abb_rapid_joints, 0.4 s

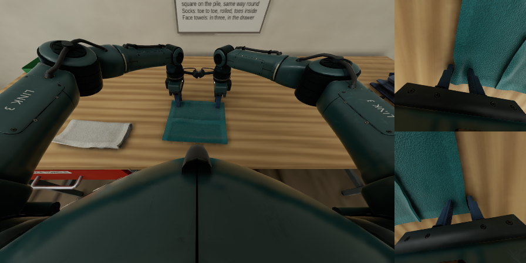R joints 84 13 -98 54 93 -82 -46, 577 -97 834, -6 0 -100, 100 -6 -6, 34. L joints 90 7 -114 48 109 -76 -57, 585 87 834, -7 0 -100, -99 8 7, 34. Torso joints 354. Base. Head 0 55. Camera 100 0 1271, 58 0 -82, 0 -100 0
T_ROB_R: MoveAbsJ [84.2,12.6,-97.6,53.6,92.9,-82.0,-45.5], vmax, fine, tool0;
T_ROB_R: g_MoveTo 34.4;
T_ROB_L: MoveAbsJ [90.3,7.1,-113.6,47.7,108.9,-76.2,-57.0], vmax, fine, tool0;
T_ROB_L: g_MoveTo 34.4;
Set_torso [354.2];
Set_base [0.0,0.0,0.0];
Set_head [-0.1,54.9];

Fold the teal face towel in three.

T_ROB_R: MoveAbsJ [83.8,12.8,-97.1,54.0,94.1,-84.0,-45.5], vmax, fine, tool0;
T_ROB_R: g_MoveTo 13.6;
T_ROB_L: MoveAbsJ [89.8,7.5,-113.0,48.0,109.8,-78.3,-57.3], vmax, fine, tool0;
T_ROB_L: g_MoveTo 13.6;
